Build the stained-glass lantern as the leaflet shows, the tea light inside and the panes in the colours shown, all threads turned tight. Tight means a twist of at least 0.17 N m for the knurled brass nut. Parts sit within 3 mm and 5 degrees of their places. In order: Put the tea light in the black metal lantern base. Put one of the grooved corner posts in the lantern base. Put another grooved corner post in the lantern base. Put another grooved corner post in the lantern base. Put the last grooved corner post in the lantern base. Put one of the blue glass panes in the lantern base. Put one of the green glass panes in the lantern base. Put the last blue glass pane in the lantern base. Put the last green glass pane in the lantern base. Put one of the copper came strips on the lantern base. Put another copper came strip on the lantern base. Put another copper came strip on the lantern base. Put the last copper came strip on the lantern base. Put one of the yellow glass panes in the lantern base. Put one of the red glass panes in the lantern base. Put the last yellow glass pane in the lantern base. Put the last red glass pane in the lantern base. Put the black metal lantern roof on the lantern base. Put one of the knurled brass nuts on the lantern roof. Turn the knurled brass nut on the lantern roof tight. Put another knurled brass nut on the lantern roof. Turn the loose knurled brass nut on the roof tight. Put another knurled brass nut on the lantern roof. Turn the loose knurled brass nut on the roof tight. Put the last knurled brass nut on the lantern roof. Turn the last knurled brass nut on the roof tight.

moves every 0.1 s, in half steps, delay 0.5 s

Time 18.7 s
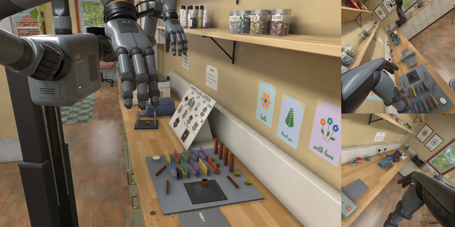C519 R484528376500600500534500406096t517487622i529606623m506607625r482607621e388499396 L502528550500600500466500594096t517513622i529394623m506393625r482393621e461542627

hold
hold
hold
hold
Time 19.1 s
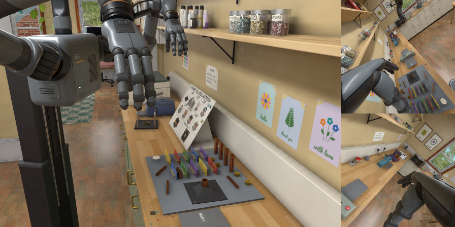C519 R483528375500600500533500406096t517487622i529606623m506607625r482607621e387499396 L502528550500600500466500594096t517513622i529394623m506393625r482393621e462542627

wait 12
B492500500
B477500500
B464500500
B460500500
B466500500
B481500500
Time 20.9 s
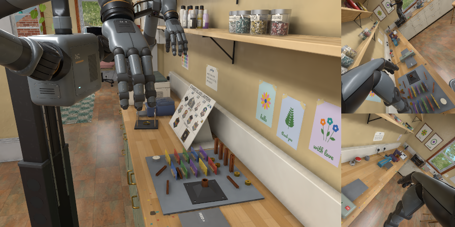C519 R483528376500600500534500406096t517487622i529606623m506607625r482607621e386499396 L502528550500600500466500594096t517513622i529394623m506393625r482393621e461542627

B494500496
B501500488
B501500476
R500502496 B501500464
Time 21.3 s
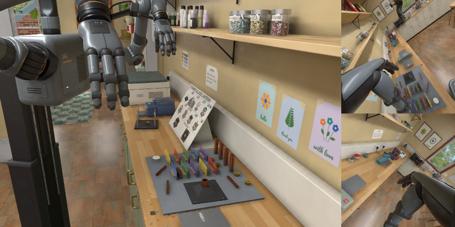C519 R465527379501600500534500406096t517487622i529606623m506607625r482607621e371499399 L484527553501600500466500594096t517513622i529394623m506393625r482393621e446542630

L480492499 B500500454
B500500445
R490498497 L492496497 B499500437
B500500431
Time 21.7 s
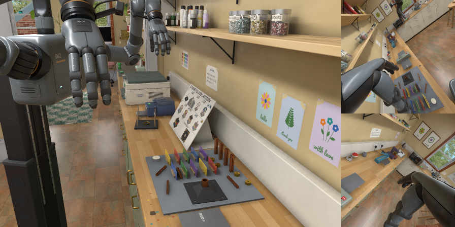C519 R464528376499600500531500405096t517487622i529606623m506607625r482607621e366499399 L488529550500600500469500595096t517513622i529394623m506393625r482393621e448542628

L512506497 B500500426
B500500422
B500500420
R488496501 B500500419
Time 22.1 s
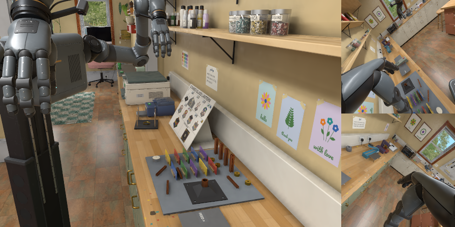C519 R435527363500600500515500401096t517487622i529606623m506607625r482607621e346498402 L487527531501600500485500599096t517513622i529394623m506393625r482393621e463542614

B500500419
B500500422
B500500427
B500500434
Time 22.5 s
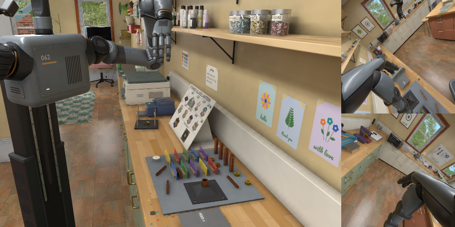C519 R400528352500600500493500400096t517487622i529606623m506607625r482607621e319498410 L488528504500600500507500600096t517513622i529394623m506393625r482393621e481542591

R502500502 B500500441
R500500502 B500500450
B500500459
L502498502 B500500470
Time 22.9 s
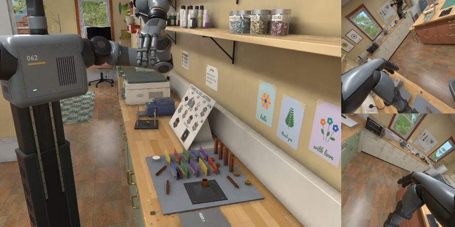C519 R354528350500600500468500405096t517487622i529606623m506607625r482607621e294498425 L478528475500600500532500595096t517513622i529394623m506393625r482393621e494542563

R506498500 L504500502 B500500480
hold
R506498500 L504502502 B507500499
B520500501
